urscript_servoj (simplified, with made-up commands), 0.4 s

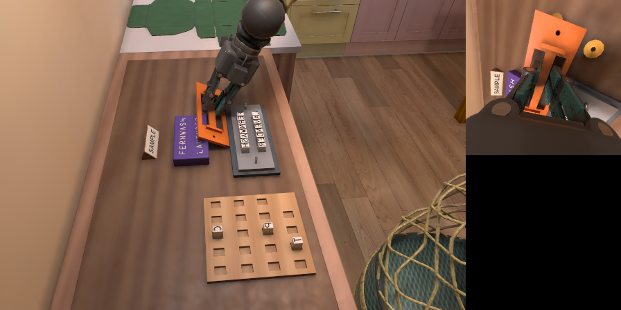R joints 114 34 53 111 -106 -48 -21, 785 -80 42, 44 13 -89, -86 -23 -46, 20. Torso joints 527. Camera 630 606 555, 11 -71 -70, -99 -16 1
servoj([1.9983, 0.6021, 0.9255, 1.9413, -1.8518, -0.8441, -0.3715])
rq_move(209)
set_torso([0.527])

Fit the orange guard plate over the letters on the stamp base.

servoj([1.9991, 0.6025, 0.9255, 1.9404, -1.8494, -0.8437, -0.3738])
rq_move(231)
